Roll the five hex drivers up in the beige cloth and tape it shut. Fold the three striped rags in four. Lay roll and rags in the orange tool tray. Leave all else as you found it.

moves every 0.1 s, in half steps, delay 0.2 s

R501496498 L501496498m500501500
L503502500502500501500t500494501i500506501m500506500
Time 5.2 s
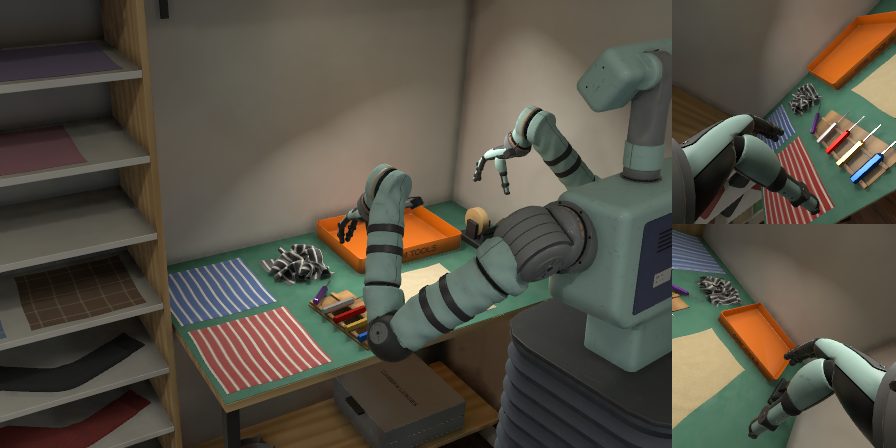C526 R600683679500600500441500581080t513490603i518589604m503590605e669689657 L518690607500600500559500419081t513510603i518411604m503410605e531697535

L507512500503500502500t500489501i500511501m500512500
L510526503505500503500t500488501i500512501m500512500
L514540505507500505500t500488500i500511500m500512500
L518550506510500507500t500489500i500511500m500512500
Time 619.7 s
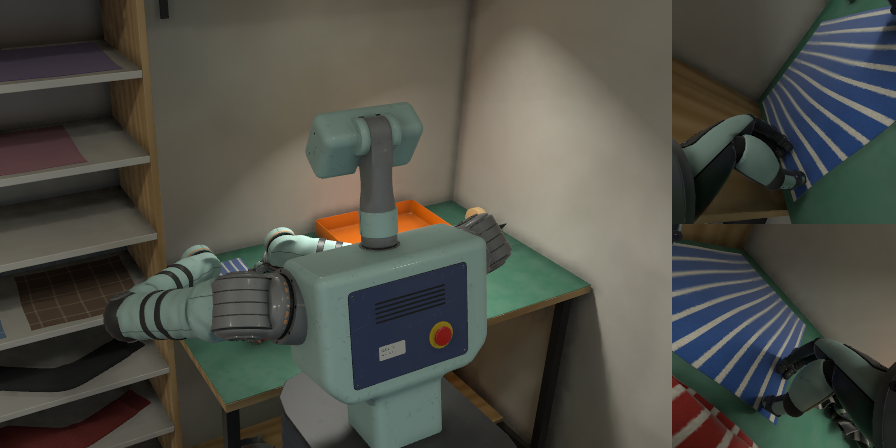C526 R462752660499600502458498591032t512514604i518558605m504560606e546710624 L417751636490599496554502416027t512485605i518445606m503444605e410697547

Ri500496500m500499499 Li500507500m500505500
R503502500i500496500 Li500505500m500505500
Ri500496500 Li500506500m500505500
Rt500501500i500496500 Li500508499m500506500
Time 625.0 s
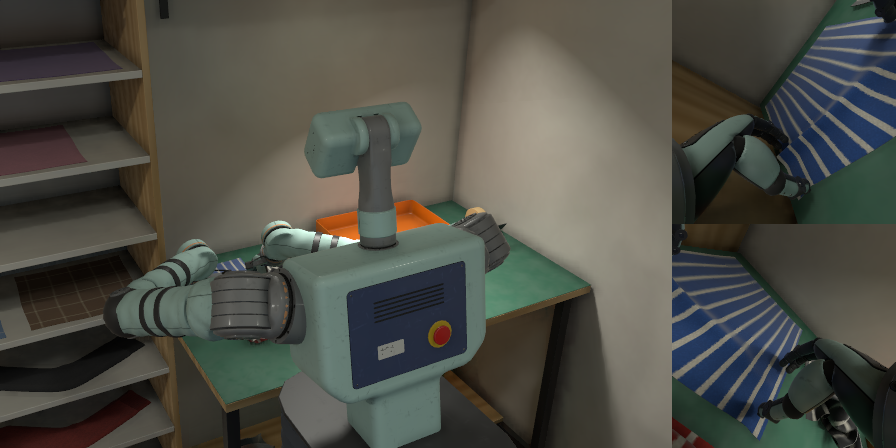C526 R460749664500600502458498591054t512506605i518573606m504572605e543707624 L415749639491600497552502415054t513494605i518428605m503427605e410696548

R502498501 L500498500501502498500
R501502498 L501500498
R501504498 L501504498500500500500
R503506500 L501506498
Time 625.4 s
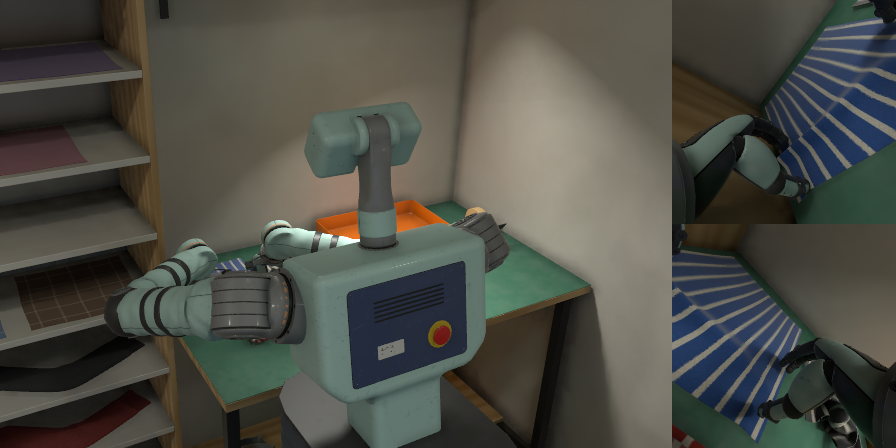C526 R460749664500600502458498591054t512506605i518573606m504572605e543707624 L415749639492600498551502414054t513494605i518428605m503427605e410696548

R504506498 L503504500
R502502497 L504502498
hold
hold
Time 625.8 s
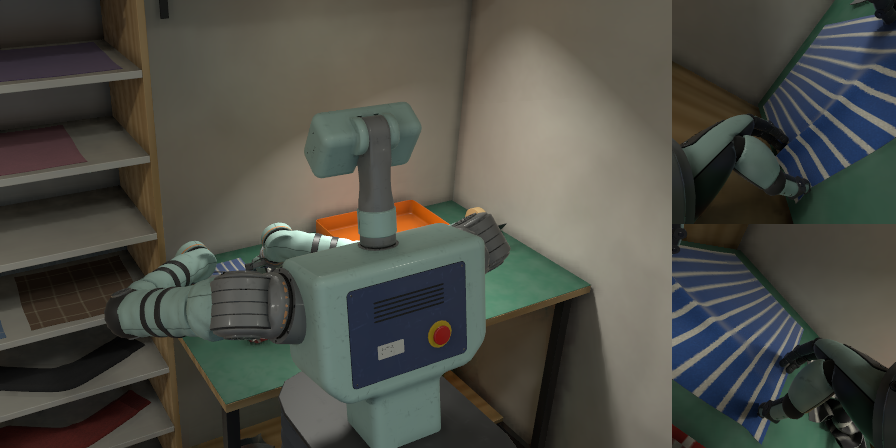C526 R460751664500600502458498591054t512506605i518573606m504572605e543707624 L415751639492600497552502414054t513494605i518428605m503427605e411696548

hold
hold
L501496498
L500496497
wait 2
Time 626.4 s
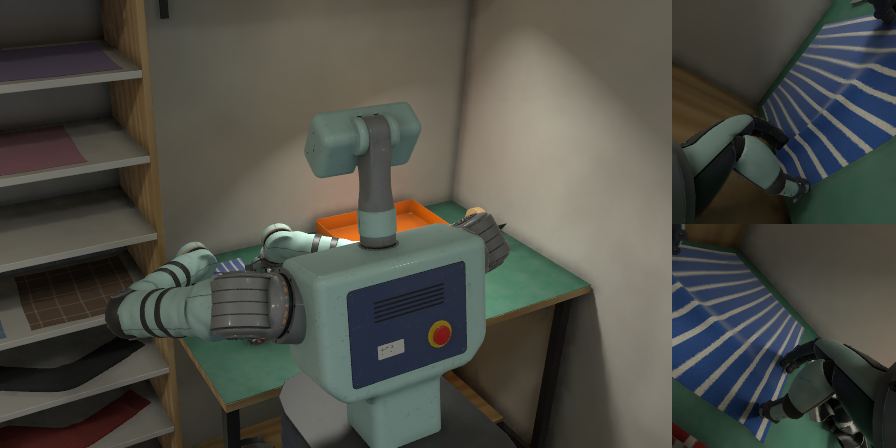C526 R460751664500600502458498591054t512506605i518573606m504572605e543707624 L415751639492600497552502414054t513494605i518428605m503427605e411697548

hold
R503500500 L503498500
R503504500 L501502498
R501504498 L501504498
R501506498 L501504498
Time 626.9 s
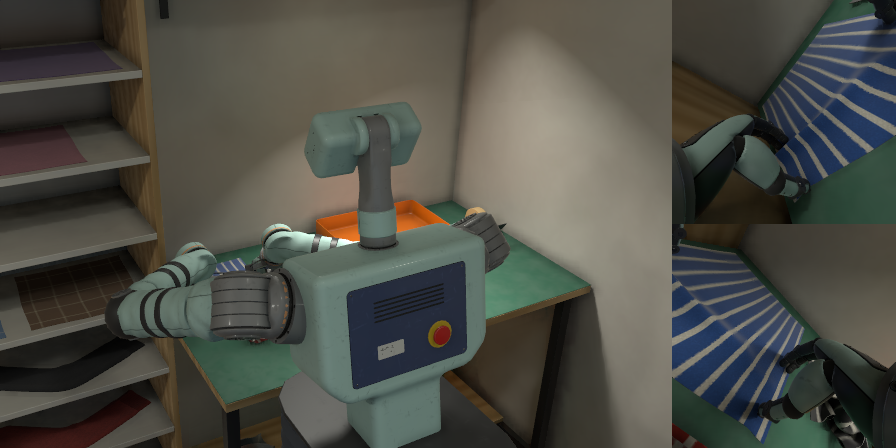C526 R460752664499600502458498591054t512506605i518573606m504572605e543707624 L415752639492600497552502414054t513494605i518428605m503427605e411697548

hold
hold
L500506500t500501500
R503506500t501500500
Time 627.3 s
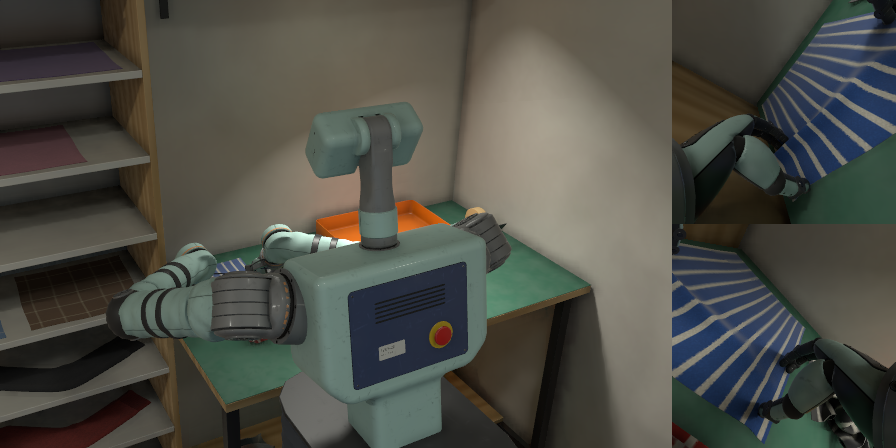C526 R460752664500600501458499591054t512506605i518573606m504573605e542707624 L415752639492600497552502414053t513494604i518427605m503427605e411697548

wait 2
R501502498 L500500497
R501498498 L500496497
R503496495t501499500 L499496502
R507496490 L498496503
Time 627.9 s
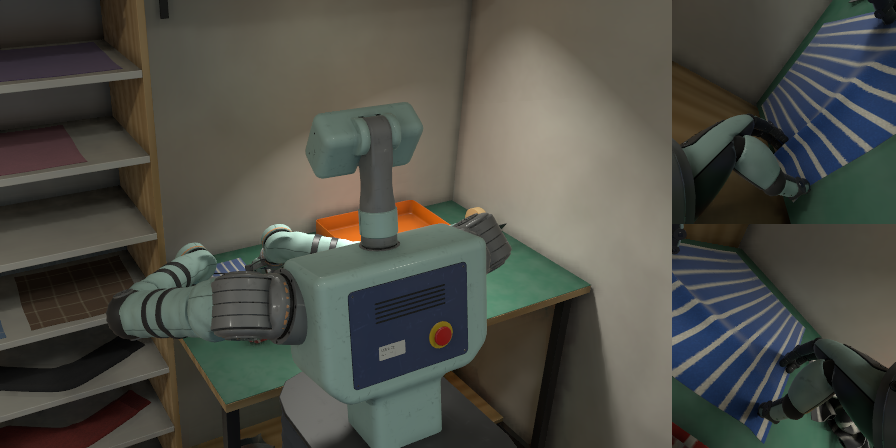C526 R460752664500600501458499591054t512506604i518573606m504573605e542707624 L415752639492600497552502414054t513494604i518428605m503427605e411697549

R508498489 L499496502t500499500
R508498489 L499496502
R506502492 L502500501
R502504497 L503504500t500498500
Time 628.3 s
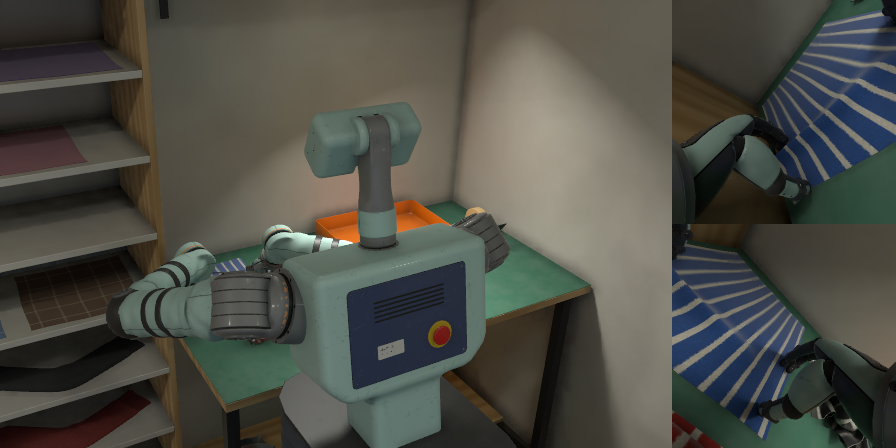C526 R460752663500600502458498591053t513507604i518573606m504573605e544709624 L414751640492600497552502414055t513495604i518428605m503427605e411697549

hold
hold
R503504500t500497500
hold
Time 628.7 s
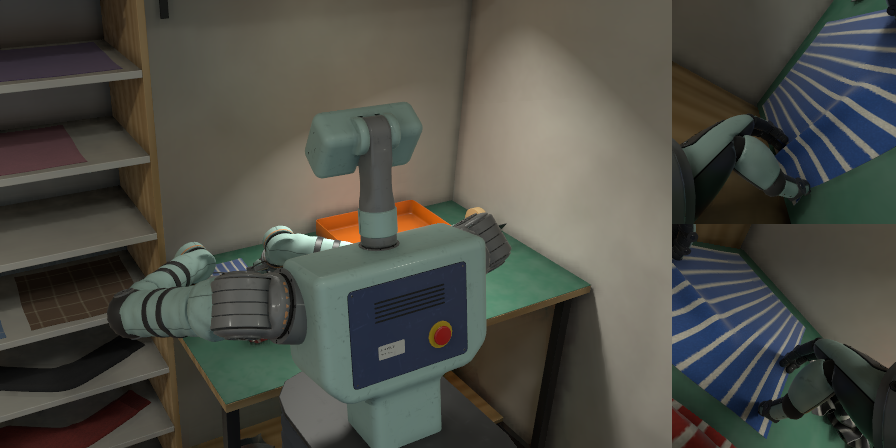C526 R461752662500600502458498591053t513508604i518573606m504573605e544709623 L414752640492600497552502414055t512495604i518427605m503427605e411697549

Rt500496500 Lt501498500
R503506500
L500504500t501497500
Rt500496500 Lt502497501
Rt500495500 Li499500500
hold
Rt499495500m499500500 Lt502496500
hold
Rt499494500 Lt501496500i500502500m500501500
Lt501492500i500506500m500503500
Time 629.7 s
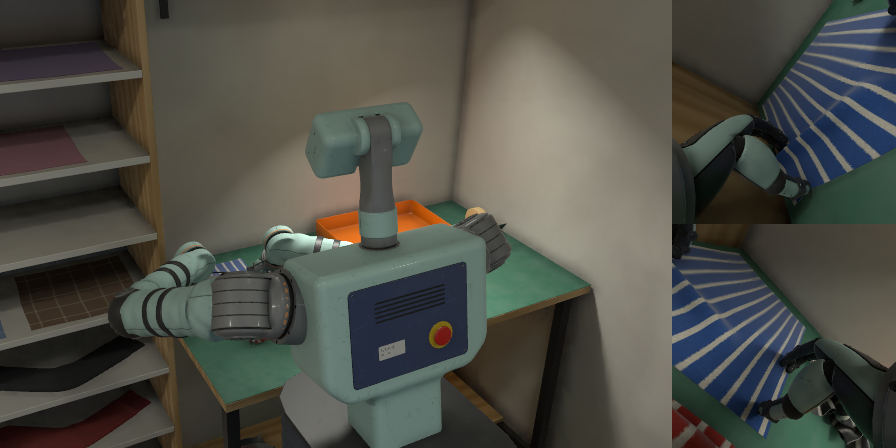C526 R461752662500600501458499591053t513507604i518573606m503573605e544709624 L414752640492600497552501414055t512495604i517427605m503427605e412697549

L501504498
Rt499494500 Lt501493500
Rt499496500 Lt501493500m500502500
Rt499503500i500496499m500495500 Lt501489500i500506500m500503500
Rt500504500i500496500
Rt500504500i500495500m501495500 Lt501488500i500507500m500502500
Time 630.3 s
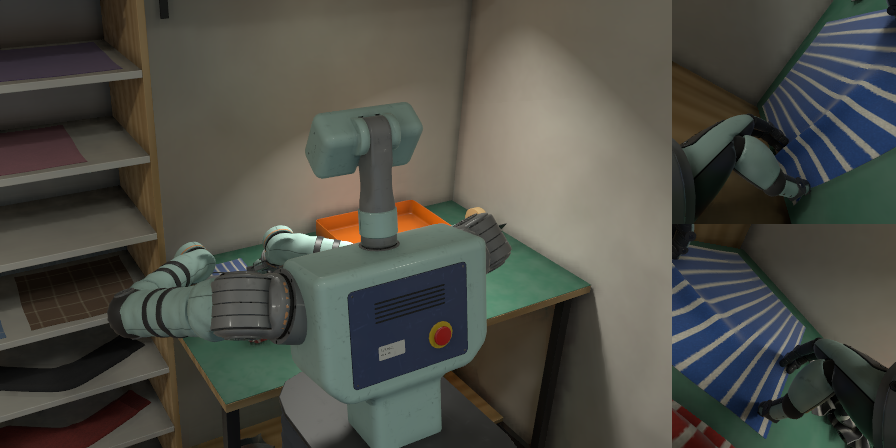C526 R461752662500600501458499591052t513507604i518572605m503572605e544709624 L414752640492600497552502414051t512495604i517431605m503431605e412697549

Rt500505500i500495500m501495500 Lt501489499m500502499
Ri500495500m500495500 L500506500t501489499i500506499m500503500
R502508501t500505500i500495500m500495500 Lt501489499i500506499m500503500
Ri500495500m500495500 Lt501490499i500506499m500503500
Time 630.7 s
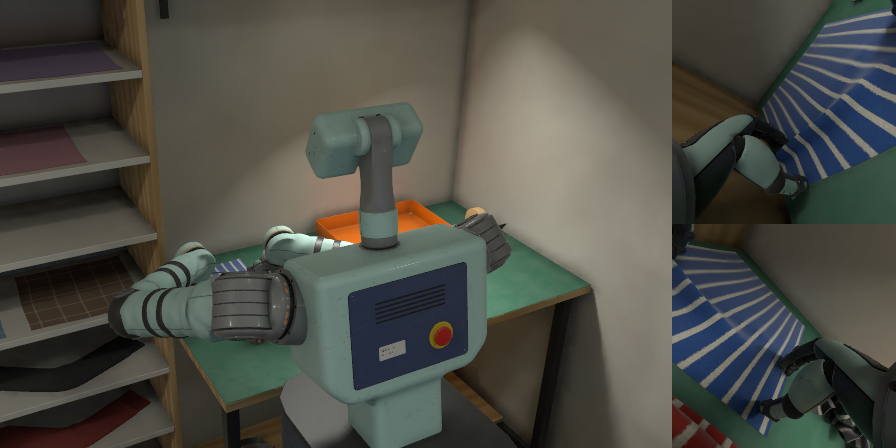C526 R461752662500600501458499591044t513509604i518565605m504566605e544709623 L414752640492600497552502414042t512489604i517435605m503434604e412697549

Ri500495500m500495500 Lt501490499i500505500m500503500
R502506501i500495500m500495500 Lt501490499i500504500m500503500
Rt500501500i500495500m500495500 Lt501489499m500503500
Ri500495500m500494500 L500504500t501490499i500504499m500503500
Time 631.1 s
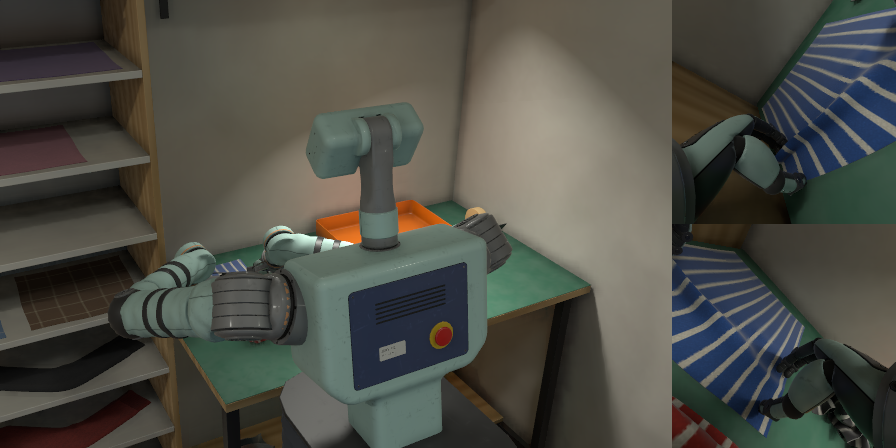C526 R461752662500600502458498591040t513509604i518560605m503564606e544709623 L414752640492600497552502414033t512485604i517440605m503438605e412697549

R503508500i500495500m500499500 Lt501491499i500504499m500503500
Ri500495500 Lt501492499i500504499m500503500
Ri500494500 Lt501492499i500503500
R503506500i500494500 L500506500t501492499i500503500m500502500
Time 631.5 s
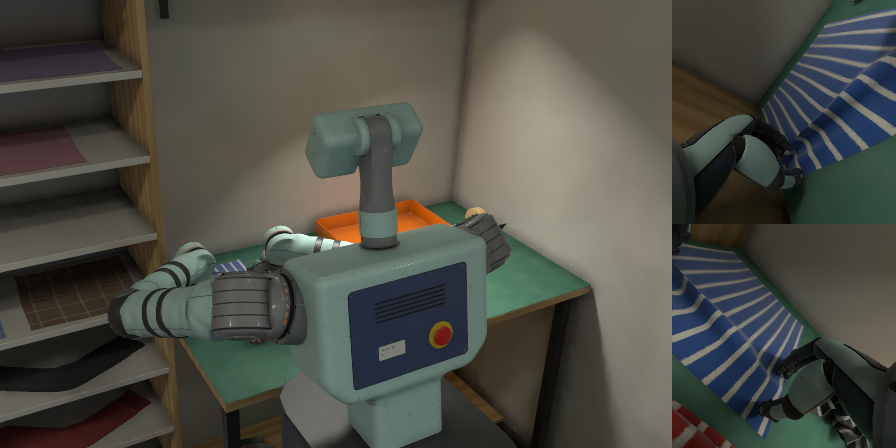C526 R461752662499600502458498591038t513508604i518554606m503563606e544709623 L414752640492600497552502414025t513481604i517444604m503442605e412697549

Ri500493499 Lt501492499m500502500
R501508498t500505500i499496498m500498499 Lt501491499
Rt500510500i499493498m500497499 Li500502500m500502500
Rt500513499i499491497m500496499 L499504502t501490499
Li500503500m500502500
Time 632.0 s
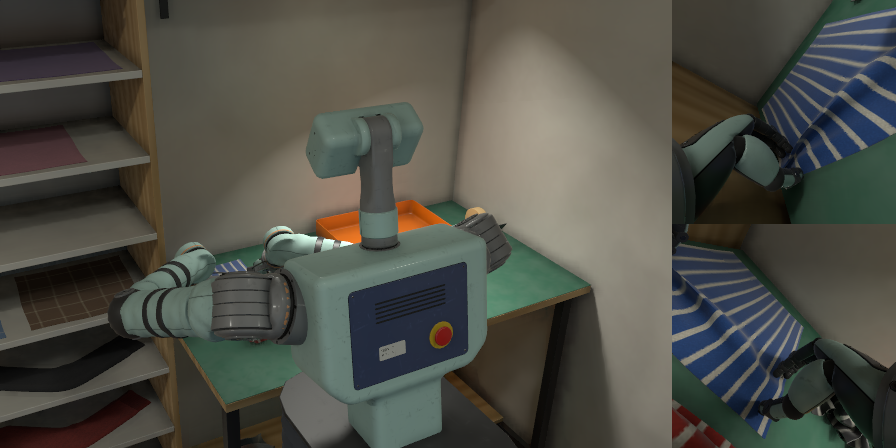C526 R461752662499600502458498591035t513509604i518550605m503562605e544709623 L414752640492600497552502414022t512480604i517447604m503444605e412697549

Rt501512499i500496499m500497500 L499506502t501491498m500502499
Rt501512499 Lt501492498i500503499m500503499
R502508504502500501500i500498500m500498500 Lt501492498i500503499
R502506504t501513499i500498500m500498500 Lm500502500
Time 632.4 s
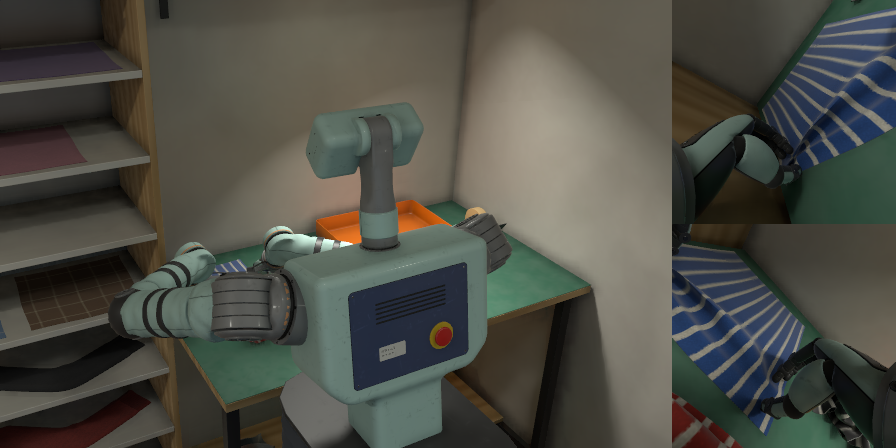C526 R461752662500600501458499591027t512511604i517543603m503558605e544709623 L414752640492600497552502414016t513476604i517448604m503446604e412697549

Rm500498500 L501506498
Rt501514498i500498499m500498499 Li500502500
Rt501515498m500498499 Lt500498500i500503500m500501500
Ri500498500m500498500
Lt500498500m500502500
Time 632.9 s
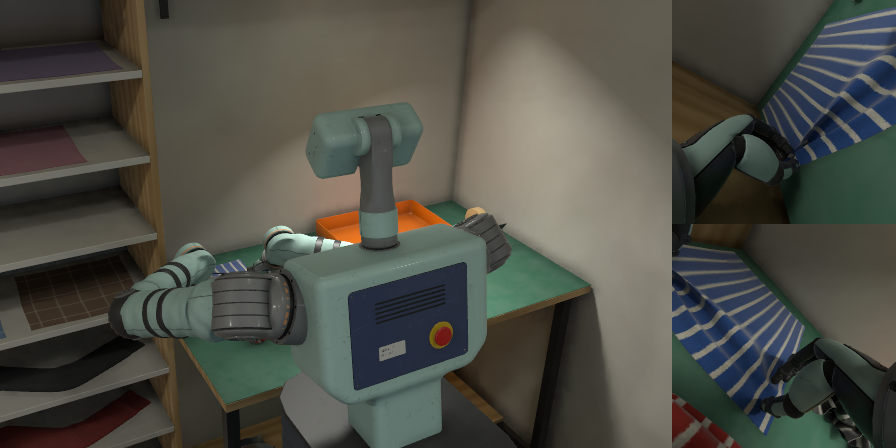C526 R461752662499600501457499590021t512513604i517540603m504555604e544709623 L414752640492600498552503414008t514469602i517450604m503448604e412697549

Lt500497500i500504500
Rt501513499i500498500m500498500 L502508497t500497499i500504499m500502500
Lm500503500
Rt501513498i500498500m500498500 L502508497t500497499i500505499
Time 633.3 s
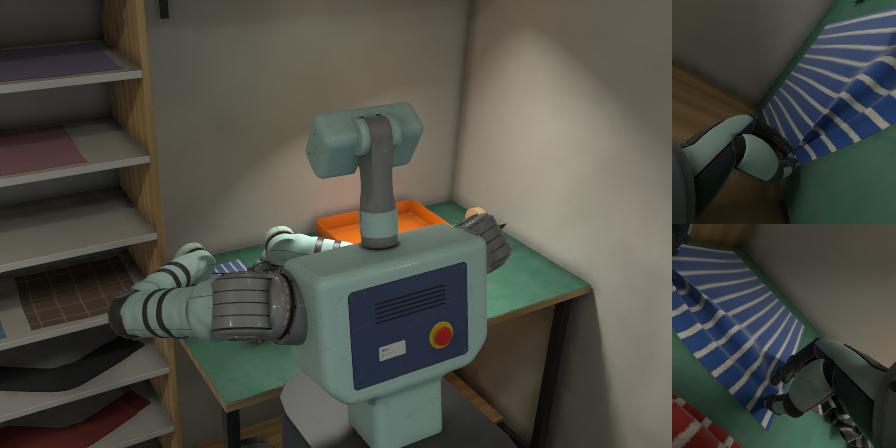C526 R461752662499600501457499590018t512515604i517539603m504554604e544709623 L414752640491600498552503414005t514468603i517451605m503449604e412697549

Rt501514498i499497500m500498500
Ri499497499m500497500
Rt501514498i500496499 L502508497
Rt501514498i500497499m500497500 Li500505498m500502499
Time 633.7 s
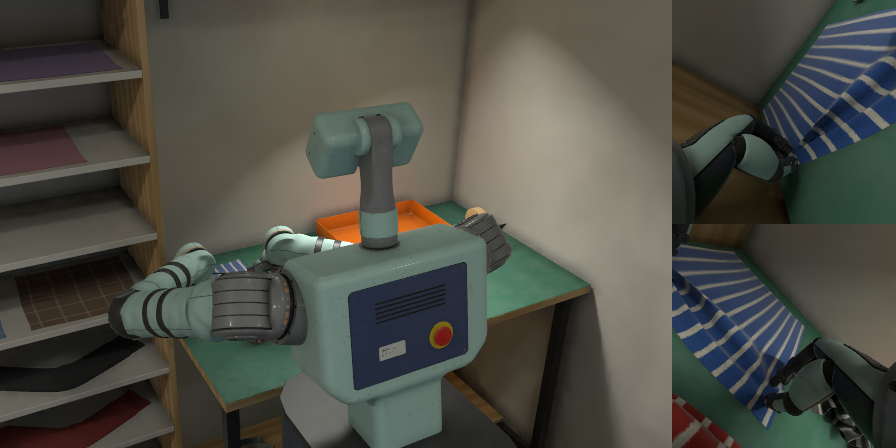C526 R461752662499600501457499590014t512517605i517537604m504551604e544709623 L414752640491600498552503414003t514466602i517451605m503450605e412697549

Rt501514497i500498499 L502506497
R502506504i500498499m500498499 Lt500498500
Rt501514497m500498499 Lm500502500
Li500505499
Rm500499500
Lt500498499
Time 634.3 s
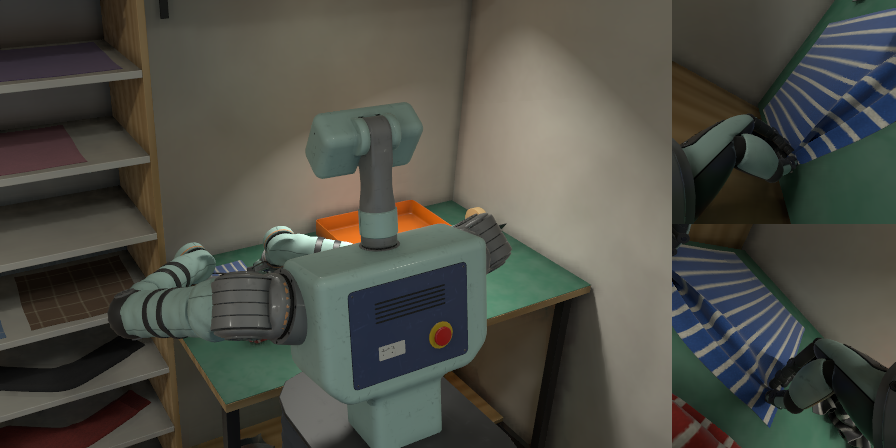C526 R461752662499600501457499590006t512522604i518534602m504547604e544709623 L414752640491600498552503414001t514466602i517452604m503452605e412697549

Rt502517496i499496498m500497500 Lt500492497i500509497m500504498
R502504504t502519494i498495497m500497499 Lt500491496i500510496
Rm500497499
Rt502519494 Lm501503499
R502502501 Lt500492497
Rm500499500 L504504498
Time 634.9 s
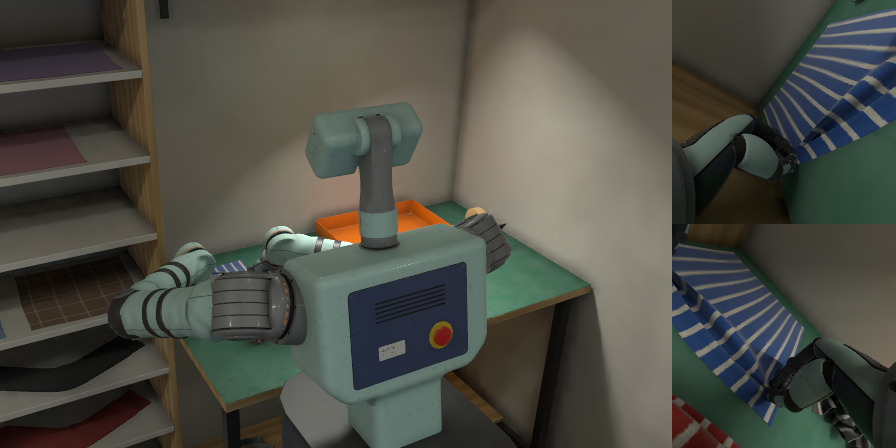C526 R461752662499600501457498590003t513523604i518534602m504543603e544709623 L414752640491600498552503415000t514464602i518453605m503454604e412697549

Rt502519495
Lm500503499
Rm500499500
Rt502518494 Li499510497
Rm500499500 Lt500491497
R503500502t502518494m500499500 L504502498
R503494502 L504496498i499510496m500503499
R502488501 L503492500t501490496i500511496
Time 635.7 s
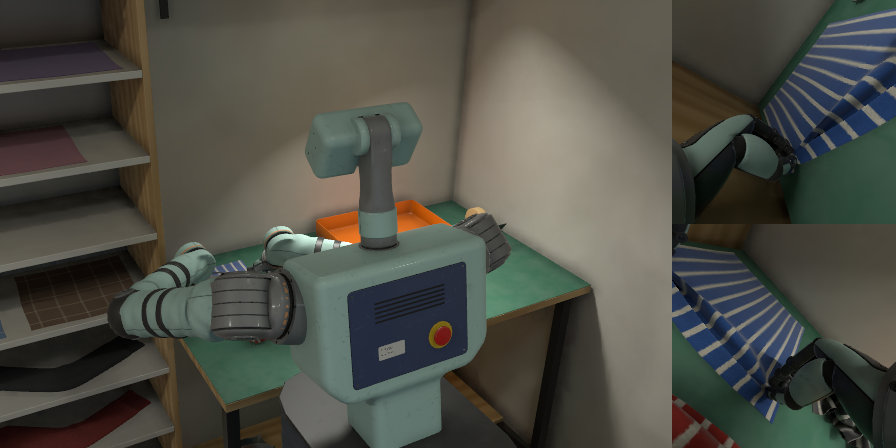C526 R461752662499600502458498591000t512526604i519536603m504541603e544709623 L414751640492600498552503414000t514465602i517453605m504455604e411697549

R502484501 L501488498m500503499
R503482500 L502484497m500503499
R504484498 L504482498
R502484497 L504482498t500489496i498510496
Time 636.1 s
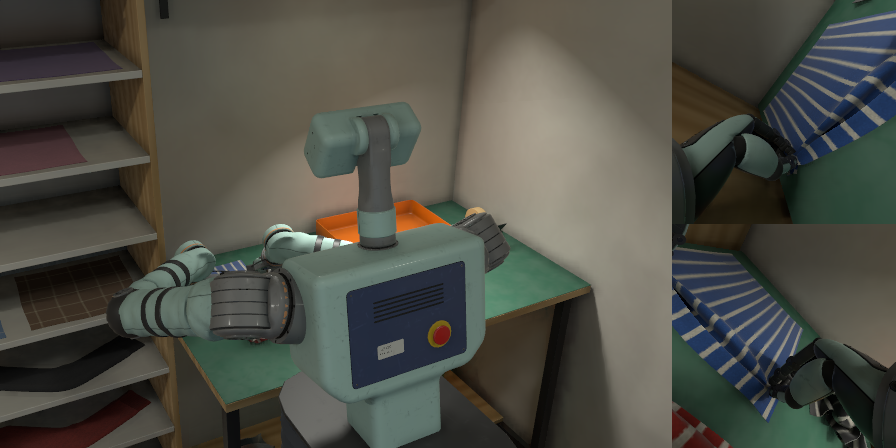C526 R461750663499600502458498591000t511529604i519536603m503542603e545709624 L414750640492600497552502414000t514465603i519454605m504456604e411696549

R501486498m500498499 L501484498m500502499
R501486498 L500486500
R504484498 L503486500i499511496m500503499
R504488498 L504488498t501489495
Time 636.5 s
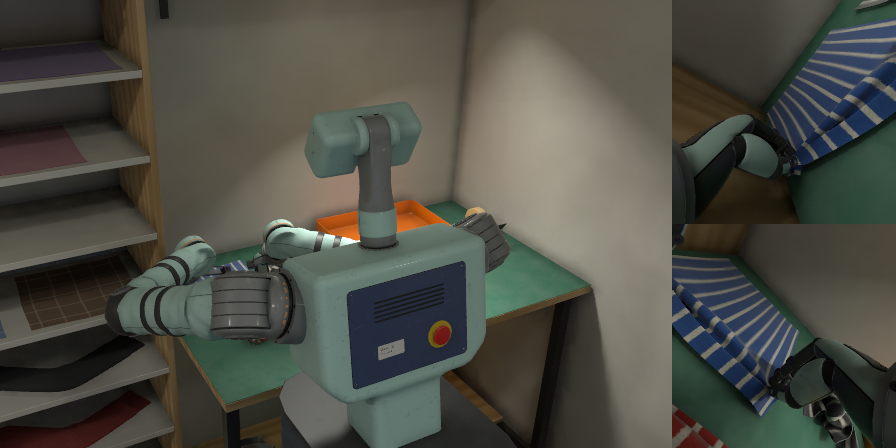C526 R461747662499600502458498591000t511530604i519536603m503542603e545708624 L414747640492600497552502414000t514464603i518454605m504457604e410695549

L503492500
R501496498 Lt501488495i499511495
hold
hold
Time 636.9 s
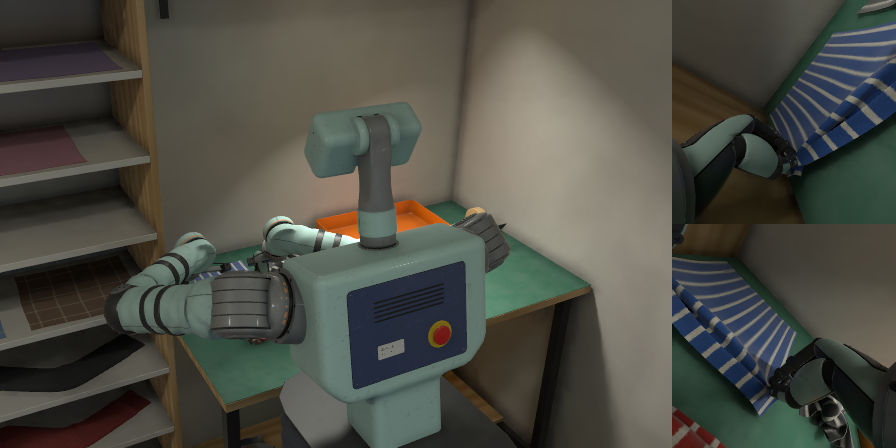C526 R461745662499600502458498591000t511530604i519536603m503542603e545708625 L414746640492600497552502414000t514465603i518454605m503457604e410695549

hold
hold
R502498497
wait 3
R501498498t503510497i497496498m500502501
R500498500t502495500i499511502m500513502
Rt502481501i500528503m500523502
R500498500498498499500t503476501i500531502m500524501
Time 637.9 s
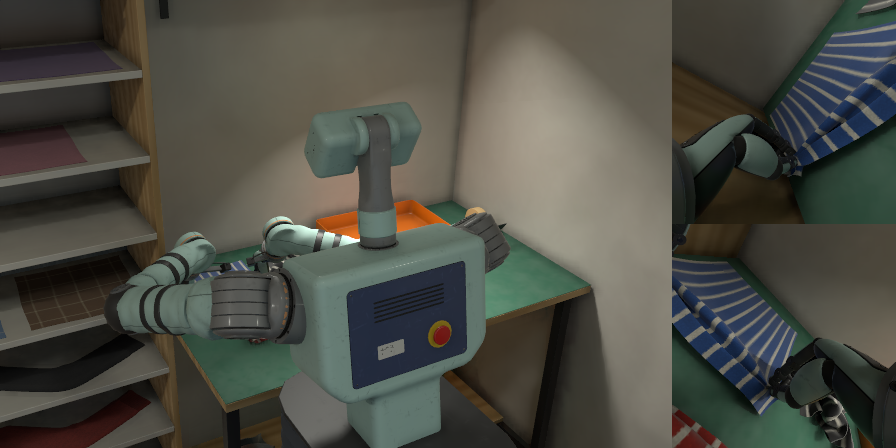C526 R461746662499600502458498591000t511530604i519537604m503542604e545708624 L414746640492600497552502414000t514465603i518454605m503457604e410695549

R500498500i499521500
R498496499t500490500i499513499m500510500
R498496499
R500498500
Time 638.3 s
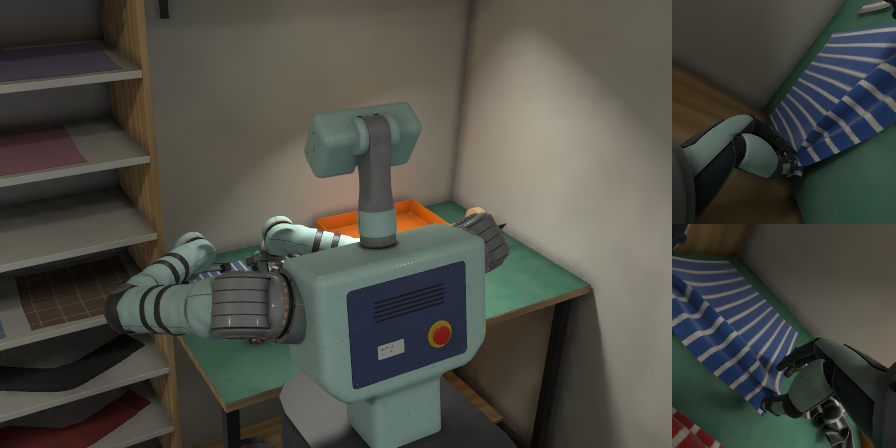C526 R460746663500600501457499590047t513508605i518568606m503568606e544707624 L414746640492600497552502414000t514465603i518454605m503457604e410695549

R500498500
R500498500
R500498500
R500498500
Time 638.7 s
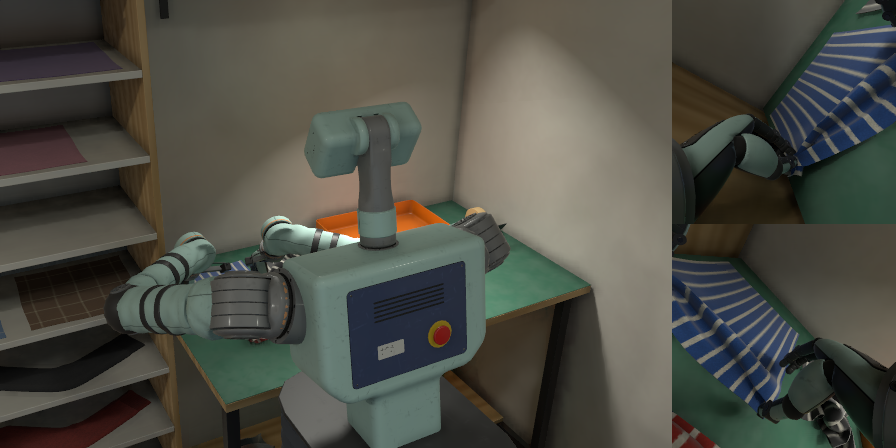C526 R459746663500600501457499590054t513506605i518573606m503572606e543707624 L414746640492600497552502414000t514465603i518454605m503457604e410695549

R500498500498498499500
R500498500
hold
R498496499
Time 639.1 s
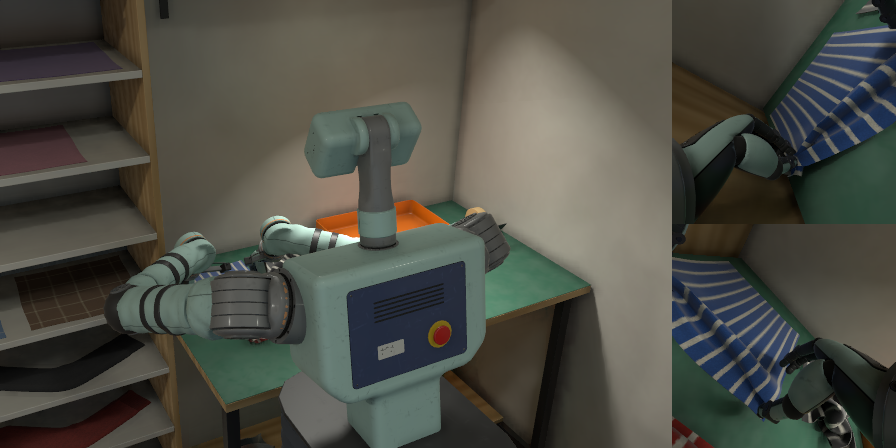C526 R459746663500600500456500590054t513506605i518573606m503572606e542706624 L414746640492600497552502414000t514465603i518454605m503457604e410695549

R498498499
R500498500
R500496500
R500496500499498502500
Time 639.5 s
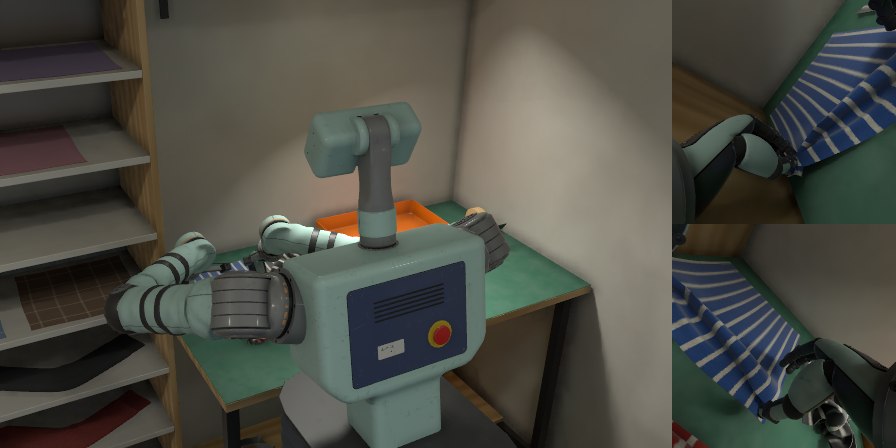C526 R458747663500600500456500590054t513506605i518573606m503572606e542706624 L414746640492600497552502414000t514465603i518454605m503457604e410695549

R500498500
R500498500
hold
R500498500
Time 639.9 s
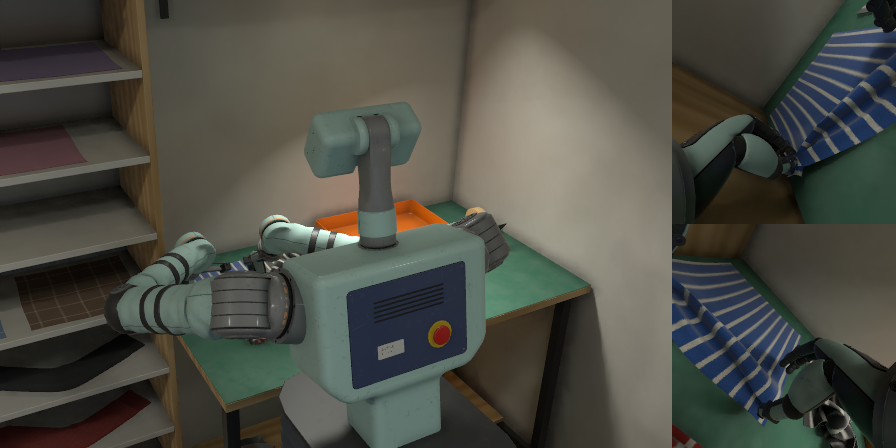C526 R458747664500600500455500589054t513506605i518573606m503572606e541706624 L414746640492600497552502414000t514465603i518454605m503457604e410695549

R500498500498500499500
R498496499
R498496499
R500498500
